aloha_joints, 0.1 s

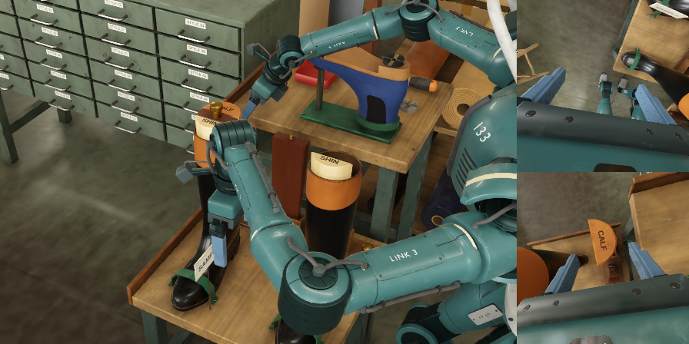R joints 95 33 -121 60 -88 44 -145, 686 -304 867, 47 -3 -88, -7 -100 0, 78. L joints 91 50 -83 99 92 -98 49, 475 245 977, 0 0 -100, 0 -100 0, 110. Torso joints 362. Base. Camera 100 1016 1801, 31 -72 -62, -92 -40 1
[1.593, 0.877, -1.451, 1.723, 1.606, -1.704, 0.848, 1.00, 1.664, 0.579, -2.106, 1.040, -1.534, 0.774, -2.530, 0.71, 0.362, 0.000, 0.000, 0.000]

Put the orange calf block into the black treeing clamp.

[1.593, 0.877, -1.451, 1.721, 1.606, -1.704, 0.848, 1.00, 1.640, 0.562, -2.099, 1.004, -1.526, 0.764, -2.547, 0.71, 0.362, 0.000, 0.000, 0.000]
